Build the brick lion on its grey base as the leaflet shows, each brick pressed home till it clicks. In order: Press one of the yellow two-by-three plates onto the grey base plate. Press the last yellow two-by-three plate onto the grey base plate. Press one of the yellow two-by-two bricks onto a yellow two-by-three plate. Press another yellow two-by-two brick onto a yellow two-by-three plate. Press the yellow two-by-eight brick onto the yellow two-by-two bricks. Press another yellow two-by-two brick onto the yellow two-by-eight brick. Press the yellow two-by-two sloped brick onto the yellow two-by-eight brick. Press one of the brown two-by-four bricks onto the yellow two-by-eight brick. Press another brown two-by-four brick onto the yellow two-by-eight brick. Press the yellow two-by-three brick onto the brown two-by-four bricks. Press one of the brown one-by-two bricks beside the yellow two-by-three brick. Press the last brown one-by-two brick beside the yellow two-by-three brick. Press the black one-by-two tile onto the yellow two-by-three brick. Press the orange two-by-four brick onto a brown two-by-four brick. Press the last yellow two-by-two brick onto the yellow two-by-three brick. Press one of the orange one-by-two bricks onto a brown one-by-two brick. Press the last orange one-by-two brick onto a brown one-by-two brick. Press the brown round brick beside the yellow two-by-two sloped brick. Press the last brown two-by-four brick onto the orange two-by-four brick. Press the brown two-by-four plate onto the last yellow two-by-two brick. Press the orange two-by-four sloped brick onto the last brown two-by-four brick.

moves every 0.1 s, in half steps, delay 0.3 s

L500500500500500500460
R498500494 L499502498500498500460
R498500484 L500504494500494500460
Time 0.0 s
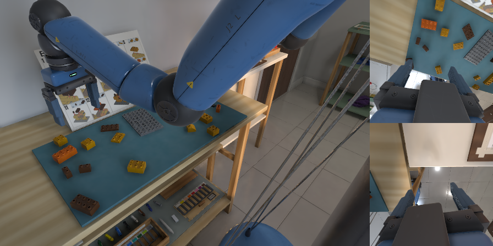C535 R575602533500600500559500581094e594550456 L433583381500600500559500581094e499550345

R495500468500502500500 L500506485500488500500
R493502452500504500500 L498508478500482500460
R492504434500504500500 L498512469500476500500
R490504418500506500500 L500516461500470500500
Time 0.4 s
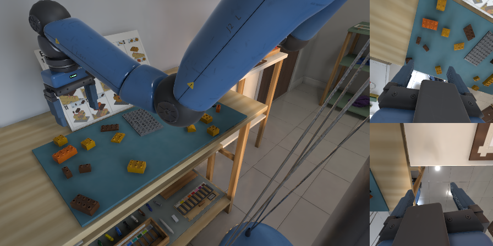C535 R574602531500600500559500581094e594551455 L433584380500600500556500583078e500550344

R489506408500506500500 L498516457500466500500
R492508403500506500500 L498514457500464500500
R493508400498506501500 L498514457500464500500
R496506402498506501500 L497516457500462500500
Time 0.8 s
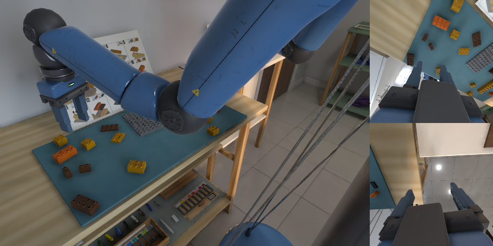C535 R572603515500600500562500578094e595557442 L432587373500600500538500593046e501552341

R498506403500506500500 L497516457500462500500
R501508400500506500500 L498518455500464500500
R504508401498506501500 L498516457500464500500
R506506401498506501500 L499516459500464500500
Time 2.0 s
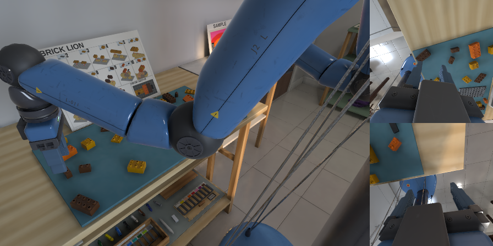C535 R575607450500600501573499569094e620561388 L431596349500600500470500595046e506556330

R504502484
hold
hold
hold
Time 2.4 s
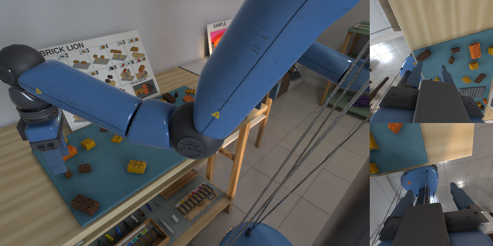C535 R577608440500600501574499567094e630557381 L431596349500600500470500595046e506556330

B500500496
B499499485
B499498471
B498497458
B497497447
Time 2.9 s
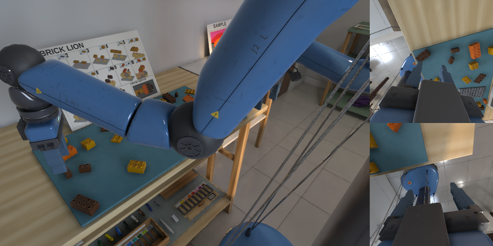C535 R577608440500600500574500567094e631556381 L431596350500600500470500596046e506556331

B497496438
B497496431
B497495429
B496496430
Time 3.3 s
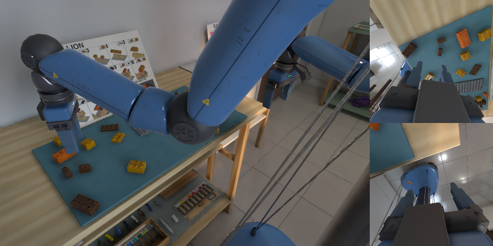C535 R589608441500600500582499557094e635556376 L433597370500600500482500598046e505556341

B496496434
B497496440
R499498498 B498497449
B498498461
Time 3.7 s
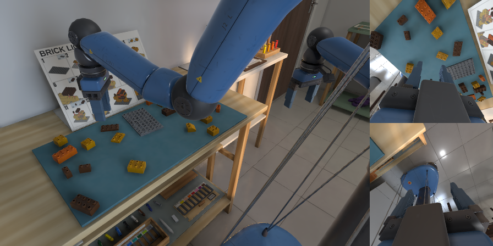C535 R611608440500600500592500538094e641556366 L443596404500600500504500600046e507556361

B499498474
B500499488
hold
hold
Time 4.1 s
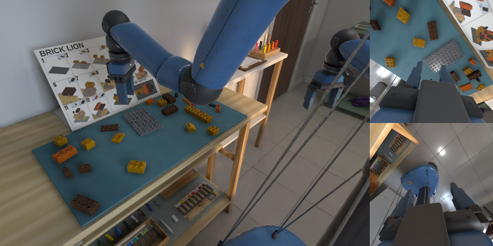C535 R627608436500600500597500523094e644556358 L455596427500600500520500598046e511556374

hold
hold
hold
L499512496
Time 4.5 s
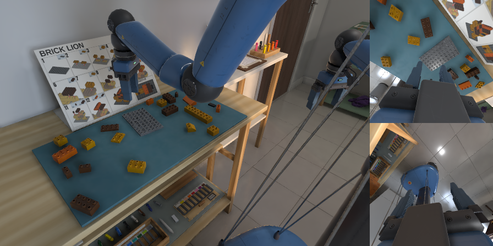C535 R628608435500600500598500521094e645556357 L456596430500600500522500598046e512556376

L495526491
L486536479
L476542465
L468546451
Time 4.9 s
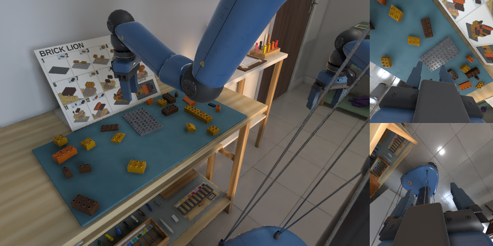C535 R628608435500600500598500521094e645556357 L456597430500600500522500598046e512556376

L464548444500498500500
L466550445
L470548452
L478540467501500502500
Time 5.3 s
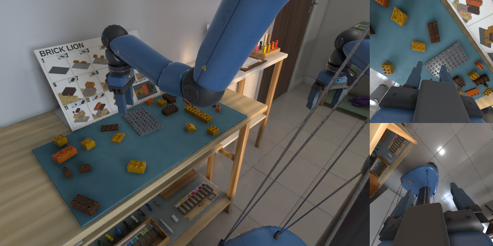C535 R628608435500600500598500521094e645556357 L451607423500600500522500598046e512558372

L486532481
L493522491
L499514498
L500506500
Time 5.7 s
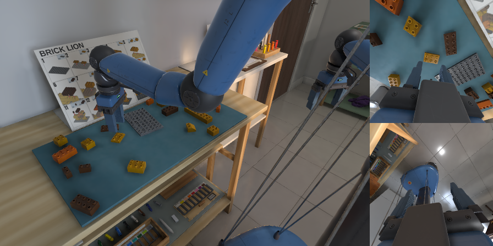C535 R628608435500600500598500521094e645556357 L445617412501600500521500598046e511558368

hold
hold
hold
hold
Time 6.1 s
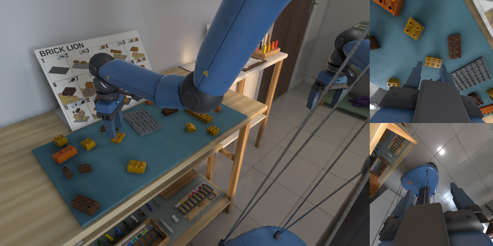C535 R628608435500600500598500521094e645556357 L444621411500600500521500598046e511558368

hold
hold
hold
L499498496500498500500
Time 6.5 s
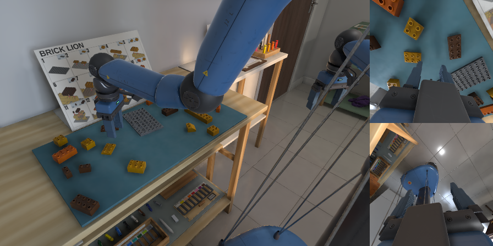C535 R628608435500600500598500521094e645556357 L444621411500600500521500598046e511558368

L497496488
L493494475500496500500
L490494463500492500500
L488496458500490500500
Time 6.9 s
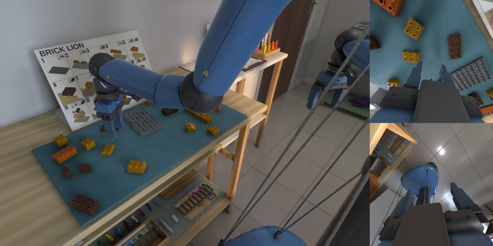C535 R628608435500600500598500521094e645556357 L444621411500600500520500598046e511558368

L488500456500490500500
L490502465500492500500
L494504477500494500500
L497504488
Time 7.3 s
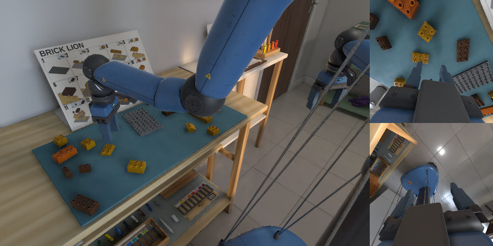C535 R628608435500600500598500521094e645556357 L442620404500600500515500599046e512559365

L499504498
L500502500
hold
hold
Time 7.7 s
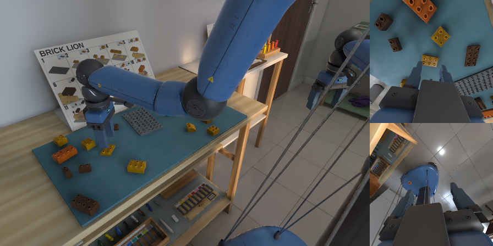C535 R628608435500600500598500521094e645556357 L440621398500600501511499599046e512559363

L500500500
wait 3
L499500498
L499504496500502500500
L498510494
L498518494
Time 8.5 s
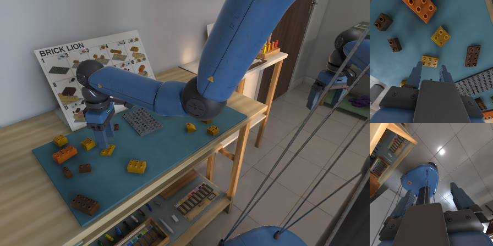C535 R628608435500600500598500521094e645556357 L440621398500600500511500599046e512559363

L499524498
L500524500
L500518500
L500510500
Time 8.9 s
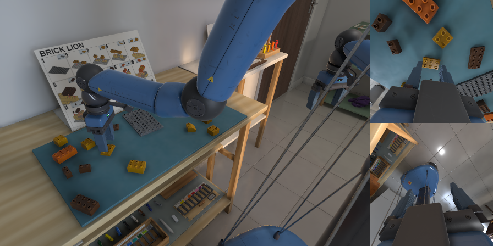C535 R628608435500600500598500521094e645556357 L440624397500600500512500599046e512559363

L500504500
hold
L500500500500502500460
L500500500500502500460
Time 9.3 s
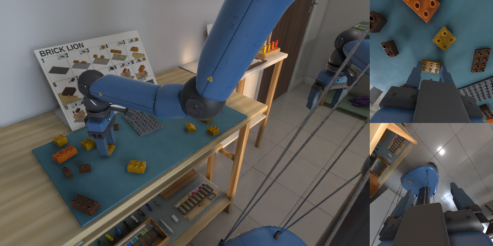C535 R628608435500600500598500521094e645556357 L440628397500600500512500599046e512559363

L500498500500500500460
hold
hold
L500500500500500500490
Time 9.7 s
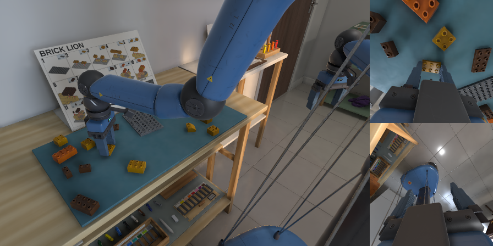C535 R628608435500600500598500521094e645556357 L440628397500600500512500599046e511559363

L500498500500500500490
L501488504500498500490
L505478511500494500500
L510476528500488500500
L515478546500480500500
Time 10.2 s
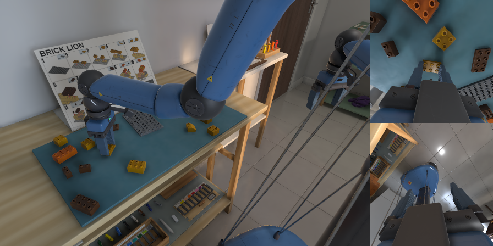C535 R628608435500600500598500521094e645556357 L440628397500600500512500599040e511559363

L521484563500474500500
L525488576500468500500
L526492580500466500500
L528496579499466498500
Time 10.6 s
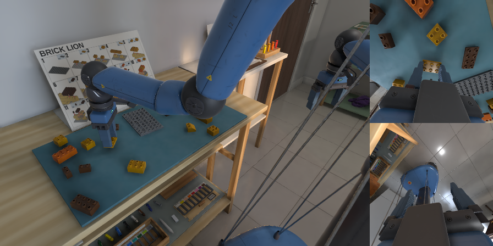C535 R628608435500600500598500521094e645556357 L442623403500600500503500600040e512559365

L526500580500466500500
L526502580502464499500
L528502577502464499500
L525502576500468500500
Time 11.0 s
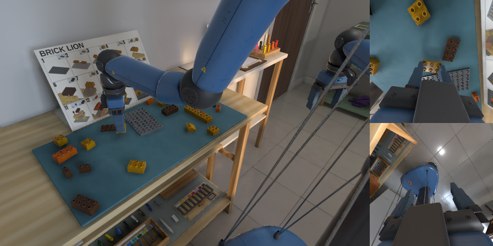C535 R628608435500600500598500521094e645556357 L448621420500600499478501597040e511557372

L523504566500472500500
L517504553502476499500
L511506532502484499500
L505504517
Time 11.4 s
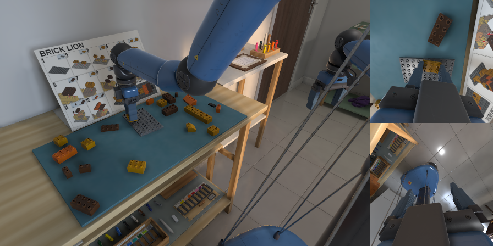C535 R628608435500600500598500521094e645556357 L453622438500600499453501588040e508553381

L504502507500498500500
L501502502
hold
hold
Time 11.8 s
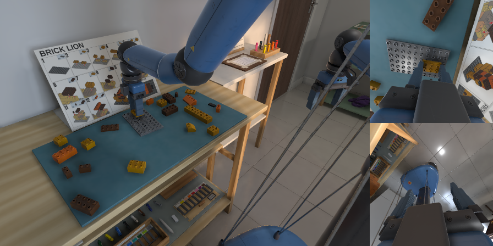C535 R628608436500600500598500521094e645556357 L456623446500600500442500582040e507551387

hold
hold
hold
hold
hold
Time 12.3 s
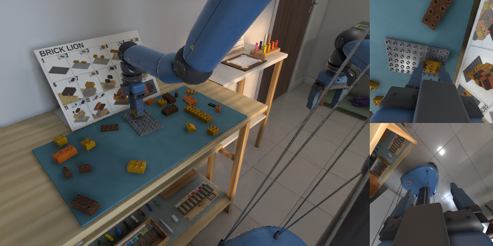C535 R628608435500600500598500521094e645556357 L456623447500600500442500581040e507550387

L500502500
L500504500
L500506500
L499506498
L499506498
L500508500
L502512499
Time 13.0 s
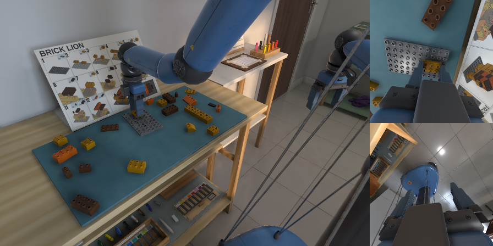C535 R628608435500600500598500521094e645556357 L456624447500600500442500581040e507550387

L503518497
L503528495498500499500
L504534493
L504530493497500497500
